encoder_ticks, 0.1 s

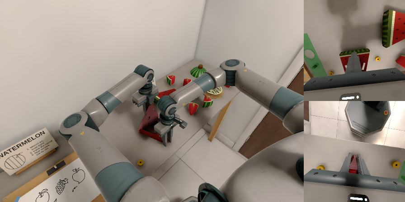R joints 81 12 -102 107 -97 81 -102, 462 25 14, -10 -3 -99, -31 95 0, 23. L joints 76 23 -79 92 81 -97 -95, 611 71 94, -7 -2 -100, 30 -96 0, 0. Torso joints 662. Base. Camera 79 299 798, 63 -30 -72, -42 -91 1
2965,2187,891,3263,939,2968,885,23,2913,2305,1155,3100,2971,948,973,0,662,0,0,2048

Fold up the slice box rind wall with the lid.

2965,2187,892,3261,940,2968,884,18,2899,2286,1179,2980,3058,926,882,0,662,0,0,2048
